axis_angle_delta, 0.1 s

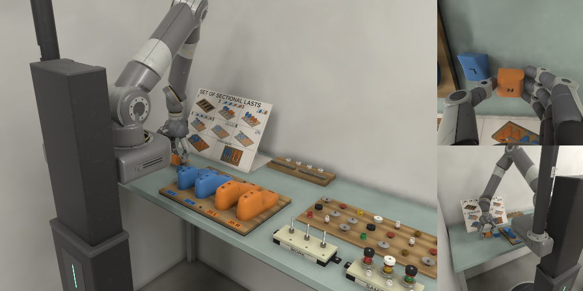R 453 226 39, 0 0 -100, -1 100 0, 51, tips 0 -37 175, 30 36 178, 0 38 178, -30 36 178. Base. Camera -545 -892 709, 69 61 -38, 66 -75 1

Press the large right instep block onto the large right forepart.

position: -0.3 -2.3 4.2; rotation: -0.64 0.70 -0.32 0.1; gripper: 3.7; thumb: 0.0 3.7 -1.4; index: 0.0 -2.2 -0.5; middle: 0.0 -2.4 -0.6; ring: 0.0 -2.1 -0.5
base: 0.0 0.0 0.0
